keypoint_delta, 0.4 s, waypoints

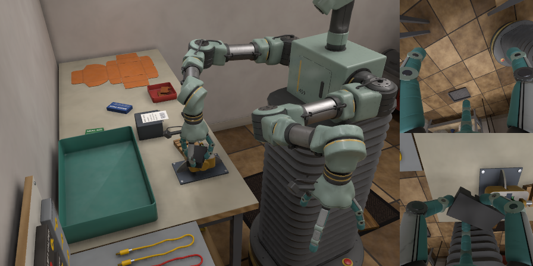R -42 757 985, 0 100 -1, 24 1 97, 53, tips 0 -32 146, 31 17 146, -32 18 146. L 282 686 614, 0 100 0, -43 0 90, 142, tips 0 82 147, 71 -41 147, -71 -41 147. Base. Camera 903, -2 55 83, 100 4 0

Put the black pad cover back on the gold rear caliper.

R489500590467501544537499456t500512496i480490493m520490493 L500500500500501500500500499 B500500500
